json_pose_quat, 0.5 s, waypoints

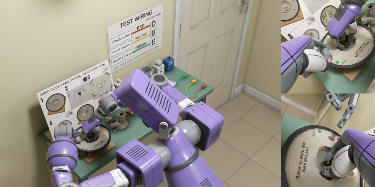R 479 151 48, 3 -1 -100, 37 93 0, 5, tips 15 32 124, 15 62 126, 7 44 71, -10 40 63. L 428 261 113, -14 -13 -98, -90 42 7, 0, tips 32 -78 94, 29 -110 121, 5 -40 64, -10 -37 58. Base. Camera -588 797 1337, 57 -52 -63, -68 -73 -1
{"right": {"position": [0.479, 0.151, 0.048], "rotation": [0.016, 0.190, 0.982, -0.003], "gripper": 0.005, "thumb": [0.015, 0.032, 0.124], "index": [0.015, 0.062, 0.126], "middle": [0.007, 0.044, 0.071], "ring": [-0.010, 0.040, 0.063]}, "left": {"position": [0.428, 0.261, 0.113], "rotation": [0.092, 0.538, -0.838, 0.016], "gripper": 0.000, "thumb": [0.032, -0.078, 0.094], "index": [0.029, -0.110, 0.121], "middle": [0.005, -0.040, 0.064], "ring": [-0.010, -0.037, 0.058]}, "base": [0.000, 0.000, 0.000]}

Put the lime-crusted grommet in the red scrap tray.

{"right": {"position": [0.479, 0.151, 0.059], "gripper": 0.000, "thumb": [0.015, 0.035, 0.123], "index": [0.015, 0.058, 0.125], "middle": [0.007, 0.044, 0.070], "ring": [-0.010, 0.041, 0.062]}, "left": {"ring": [-0.010, -0.037, 0.059]}}
